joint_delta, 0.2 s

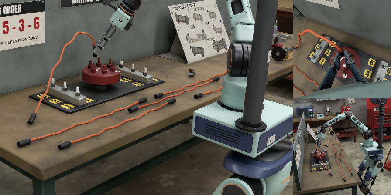R joints 49 47 62 89 -28 40 -29, 675 5 171, 42 35 -84, 65 -76 1, 17. Torso joints 352. Base. Camera -655 1306 659, 60 -72 -35, -76 -65 5

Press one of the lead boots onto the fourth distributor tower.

R480468461535500424584483 B500500500
